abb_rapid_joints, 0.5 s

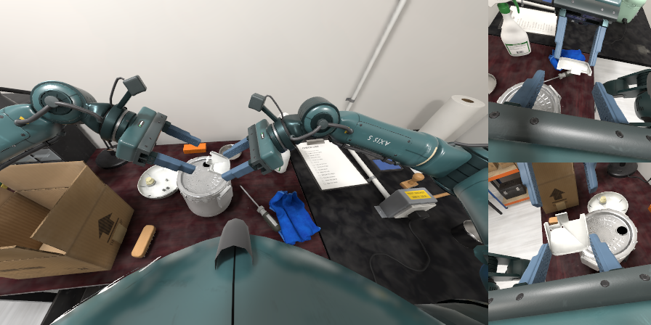R joints 69 43 -69 123 -84 51 -18, 365 21 295, 0 82 -58, 100 0 -1, 59. L joints 68 65 -60 124 -61 58 -40, 371 101 326, 1 -81 -58, -100 0 -1, 74. Torso joints 401. Base. Head -2 47. Camera 109 -4 578, 68 -3 -74, -4 -100 0
T_ROB_R: MoveAbsJ [69.1,43.0,-68.7,123.0,-84.3,50.8,-17.7], vmax, fine, tool0;
T_ROB_R: g_MoveTo 59.2;
T_ROB_L: MoveAbsJ [67.5,64.8,-59.7,123.9,-61.1,58.0,-39.6], vmax, fine, tool0;
T_ROB_L: g_MoveTo 73.6;
Set_torso [401.4];
Set_base [0.0,0.0,0.0];
Set_head [-2.5,47.4];

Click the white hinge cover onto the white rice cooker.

T_ROB_R: MoveAbsJ [69.0,43.3,-68.4,122.8,-83.8,50.8,-18.8], vmax, fine, tool0;
T_ROB_R: g_MoveTo 54.8;
T_ROB_L: MoveAbsJ [67.6,64.8,-59.7,123.9,-61.0,58.1,-39.5], vmax, fine, tool0;
Set_base [-0.1,0.0,0.0];
